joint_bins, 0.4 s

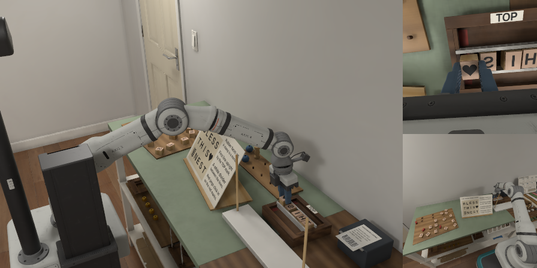R joints 110 59 59 2 56 -19, -186 -690 74, 0 -12 -99, -100 4 0, 27. Torso joints 546. Base. Camera -1184 58 978, 81 -36 -46, -43 -90 -5

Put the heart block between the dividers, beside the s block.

129 136 112 125 144 129 0 128 128 128 128
